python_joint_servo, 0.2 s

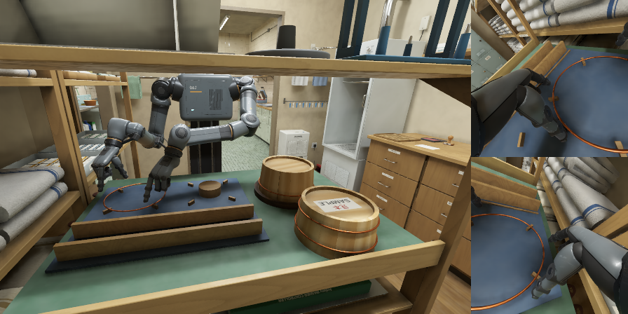R joints -12 14 9 125 4 -80 33, 453 -403 867, 7 12 -99, 82 -58 -2, 68, tips 17 -13 122, 29 106 123, 6 36 72, -12 33 68. L joints 56 4 -68 74 27 -60 60, 557 -221 859, -7 -13 -99, -90 43 1, 68, tips 17 13 122, 29 -106 124, 6 -36 72, -12 -33 68. Torso joints 665. Base. Camera 1291 -102 1227, -93 21 -32, 21 98 1
right.servo_j([-0.213, 0.238, 0.161, 2.188, 0.067, -1.400, 0.580])
right.gripper.move(0.068)
right.move_thumb(0.017, -0.013, 0.122)
right.move_index(0.029, 0.106, 0.123)
right.move_middle(0.006, 0.036, 0.072)
right.move_ring(-0.012, 0.033, 0.068)
left.servo_j([0.977, 0.067, -1.191, 1.288, 0.472, -1.053, 1.052])
left.gripper.move(0.068)
left.move_thumb(0.017, 0.013, 0.122)
left.move_index(0.029, -0.106, 0.124)
left.move_middle(0.006, -0.036, 0.072)
left.move_ring(-0.012, -0.033, 0.068)
torso.move(0.665)
base.move(0.000, 0.000, 0.000)

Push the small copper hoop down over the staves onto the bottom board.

right.servo_j([-0.230, 0.231, 0.159, 2.170, 0.064, -1.365, 0.576])
right.move_index(0.029, 0.107, 0.124)
right.move_ring(-0.013, 0.033, 0.068)
left.servo_j([0.968, 0.067, -1.197, 1.276, 0.463, -1.042, 1.054])
left.gripper.move(0.067)
left.move_ring(-0.013, -0.033, 0.068)
